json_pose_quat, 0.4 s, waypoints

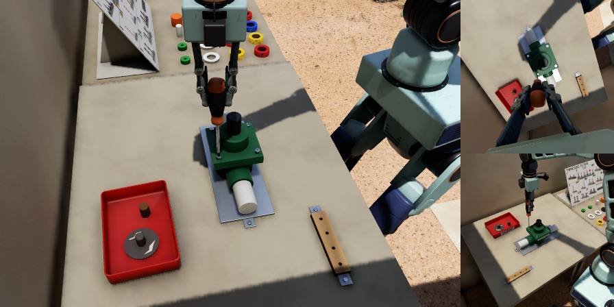R 521 -5 265, 0 0 -100, -92 38 0, 29. Base. Camera 726 516 717, -27 -62 -74, -92 40 1
{"arm": {"position": [0.521, -0.005, 0.265], "rotation": [0.001, -0.556, 0.831, 0.000], "gripper": 0.029}, "base": [0.000, 0.000, 0.000]}

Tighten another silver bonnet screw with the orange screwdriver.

{"arm": {"position": [0.520, -0.005, 0.260], "rotation": [-0.001, -0.282, 0.959, -0.002], "gripper": 0.000}}
